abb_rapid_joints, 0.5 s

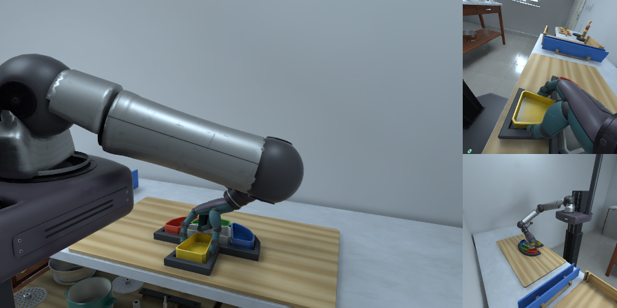R joints 63 107 72 80 -57 79 -70, 421 -52 53, -43 6 -90, 5 100 4, 67, tips 15 5 124, 23 86 125, 7 87 125, -10 43 56, -22 42 51. Torso joints 855. Base. Camera -260 -448 501, 88 40 -25, 42 -91 3
MoveAbsJ [63.4,106.8,71.9,80.0,-57.4,78.8,-70.2], vmax, fine, tool0;
g_MoveTo 66.9;
Set_thumb [15.0,4.6,124.3];
Set_index [23.2,86.4,125.4];
Set_middle [6.9,86.5,125.2];
Set_ring [-10.0,43.4,55.8];
Set_little [-21.9,41.8,51.1];
Set_torso [854.9];
Set_base [0.0,0.0,0.0];

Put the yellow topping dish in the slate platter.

MoveAbsJ [63.3,106.8,71.9,79.9,-57.4,78.8,-70.3], vmax, fine, tool0;
g_MoveTo 81.8;
Set_thumb [14.9,-4.9,124.2];
Set_index [22.9,96.5,125.4];
Set_middle [6.9,96.7,124.8];
Set_ring [-10.0,42.4,57.8];
Set_little [-21.8,40.8,52.1];
